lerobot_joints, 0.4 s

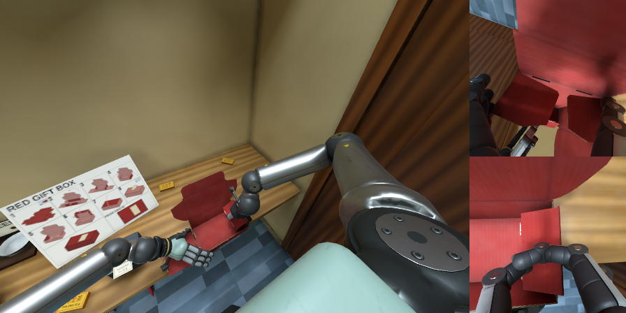R joints 72 56 -106 122 -57 -48 -127, 459 -261 861, 41 -8 -91, 4 -99 10, 30, tips 0 -21 144, 23 -22 101, 0 27 147, -23 30 146. L joints 55 31 -95 92 -32 -1 -30, 444 -55 810, -1 -69 -73, 97 17 -18, 126, tips 0 87 139, 23 -85 140, 0 -85 140, -23 -85 140. Torso joints 813. Base. Camera 127 -44 1548, 64 -39 -66, -52 -86 0
{"right_j1.pos": 72.0, "right_j2.pos": 56.0, "right_j3.pos": -106.1, "right_j4.pos": 121.9, "right_j5.pos": -57.5, "right_j6.pos": -48.0, "right_j7.pos": -127.2, "right_grip.pos": 24, "right_thumb_x.pos": 0.0, "right_thumb_y.pos": -20.7, "right_thumb_z.pos": 143.9, "right_index_x.pos": 23.0, "right_index_y.pos": -22.2, "right_index_z.pos": 100.5, "right_middle_x.pos": 0.0, "right_middle_y.pos": 26.9, "right_middle_z.pos": 146.7, "right_ring_x.pos": -23.0, "right_ring_y.pos": 30.4, "right_ring_z.pos": 145.7, "left_j1.pos": 55.1, "left_j2.pos": 31.4, "left_j3.pos": -94.6, "left_j4.pos": 92.4, "left_j5.pos": -32.3, "left_j6.pos": -1.4, "left_j7.pos": -30.1, "left_grip.pos": 100, "left_thumb_x.pos": 0.0, "left_thumb_y.pos": 86.8, "left_thumb_z.pos": 138.6, "left_index_x.pos": 23.0, "left_index_y.pos": -85.0, "left_index_z.pos": 140.0, "left_middle_x.pos": 0.0, "left_middle_y.pos": -84.5, "left_middle_z.pos": 140.1, "left_ring_x.pos": -23.0, "left_ring_y.pos": -85.1, "left_ring_z.pos": 139.9, "t1.pos": 813.5, "forward.pos": 0.0, "left.pos": 0.0, "turn_left.pos": 0.0}

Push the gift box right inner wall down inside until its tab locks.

{"right_j1.pos": 71.9, "right_j2.pos": 56.0, "right_j3.pos": -106.1, "right_j4.pos": 121.7, "right_j5.pos": -57.5, "right_j6.pos": -48.1, "right_j7.pos": -127.2, "right_grip.pos": 23, "right_thumb_x.pos": 0.0, "right_thumb_y.pos": -22.7, "right_thumb_z.pos": 137.2, "right_index_x.pos": 23.0, "right_index_y.pos": -21.5, "right_index_z.pos": 98.0, "right_middle_x.pos": 0.0, "right_middle_y.pos": 25.0, "right_middle_z.pos": 146.8, "right_ring_x.pos": -23.0, "right_ring_y.pos": 23.1, "right_ring_z.pos": 145.9, "left_j1.pos": 55.6, "left_j2.pos": 31.3, "left_j3.pos": -94.8, "left_j4.pos": 91.9, "left_j5.pos": -32.7, "left_j6.pos": -0.5, "left_j7.pos": -30.9, "left_grip.pos": 100, "left_thumb_x.pos": 0.0, "left_thumb_y.pos": 86.5, "left_thumb_z.pos": 138.8, "left_index_x.pos": 23.0, "left_index_y.pos": -85.1, "left_index_z.pos": 139.9, "left_middle_x.pos": 0.0, "left_middle_y.pos": -84.3, "left_middle_z.pos": 140.4, "left_ring_x.pos": -23.0, "left_ring_y.pos": -84.9, "left_ring_z.pos": 140.0, "t1.pos": 813.4, "forward.pos": 0.0, "left.pos": -0.1, "turn_left.pos": 0.0}
